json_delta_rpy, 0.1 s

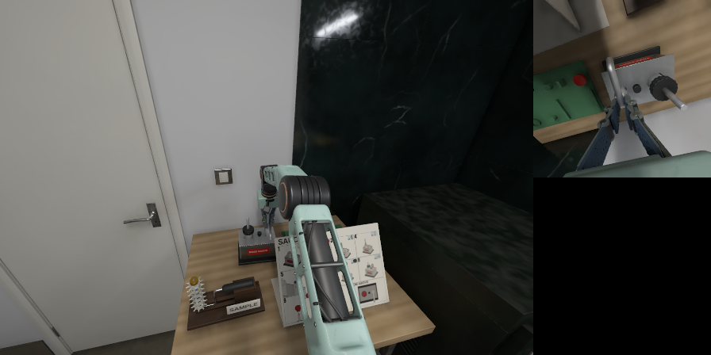R 728 -52 176, 19 -2 -98, 7 100 -1, 12. Base. Camera 4 115 755, 88 -20 -42, -22 -98 0

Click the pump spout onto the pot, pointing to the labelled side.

{"arm": {"position": {"x": 0.0, "y": 0.0, "z": 7.0}, "rotation": {"roll": 0.0, "pitch": -0.3, "yaw": 0.0}, "grip": 0.00}}
